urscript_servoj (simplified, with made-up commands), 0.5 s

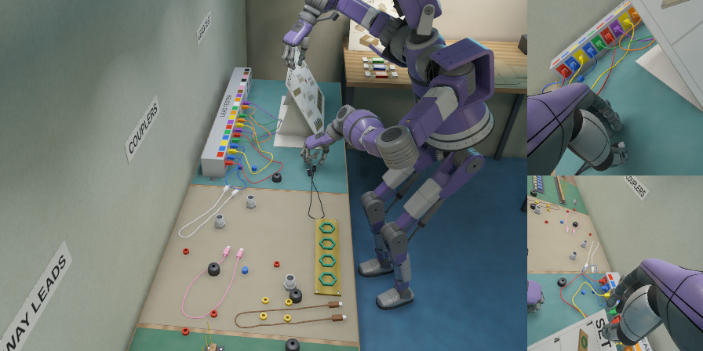R joints 145 63 -94 125 90 -70 38, 454 -156 331, 2 0 -100, 89 46 1, 23, tips 15 27 125, 24 66 125, 6 66 125, -10 40 66. L joints 97 35 -103 123 26 -69 79, 421 8 26, 0 0 -100, -91 41 0, 23, tips 15 -28 124, 24 -66 125, 6 -66 125, -10 -40 66. Torso joints 422. Base. Camera 912 1251 966, -19 -77 -60, -97 24 -1
right: servoj([2.5315, 1.0949, -1.6325, 2.1801, 1.5687, -1.2235, 0.6675])
right: rq_move(194)
right: set_thumb([0.015, 0.027, 0.125])
right: set_index([0.024, 0.066, 0.125])
right: set_middle([0.006, 0.066, 0.125])
right: set_ring([-0.010, 0.040, 0.066])
left: servoj([1.6912, 0.6107, -1.7939, 2.1548, 0.4517, -1.1978, 1.3779])
left: rq_move(194)
left: set_thumb([0.015, -0.028, 0.124])
left: set_index([0.024, -0.066, 0.125])
left: set_middle([0.006, -0.066, 0.125])
left: set_ring([-0.010, -0.040, 0.066])
set_torso([0.422])
set_base([0.000, 0.000, 0.0000])

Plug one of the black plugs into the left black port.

right: servoj([2.5339, 1.0942, -1.6308, 2.1787, 1.5711, -1.2250, 0.6666])
right: rq_move(193)
right: set_index([0.024, 0.065, 0.125])
left: servoj([1.6953, 0.6482, -1.8254, 2.1354, 0.4300, -1.1370, 1.3745])
set_torso([0.421])
